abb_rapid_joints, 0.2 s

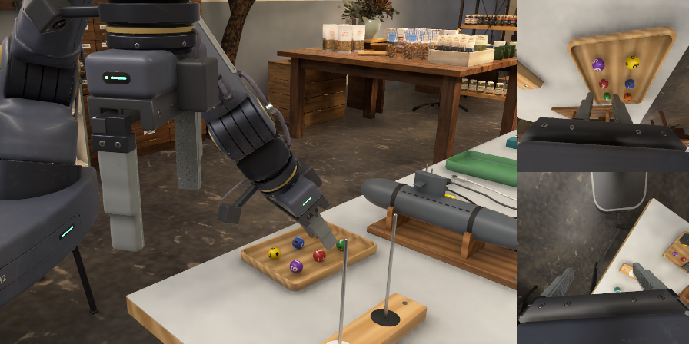R joints -15 20 -3 98 -20 68 21, 444 -180 240, 0 0 -100, 0 100 0, 110. L joints -46 63 -44 105 -49 16 109, 536 171 52, 44 37 -82, -65 76 0, 34. Torso joints 524. Camera 605 -528 396, -22 92 -33, 97 23 0
T_ROB_R: MoveAbsJ [-14.9,20.1,-2.8,98.1,-20.2,67.5,21.0], vmax, fine, tool0;
T_ROB_R: g_MoveTo 110.0;
T_ROB_L: MoveAbsJ [-46.3,62.7,-43.7,105.5,-49.2,15.5,108.6], vmax, fine, tool0;
T_ROB_L: g_MoveTo 34.3;
Set_torso [523.8];

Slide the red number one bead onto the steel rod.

T_ROB_L: MoveAbsJ [-45.4,66.4,-44.1,104.6,-48.5,12.9,110.2], vmax, fine, tool0;
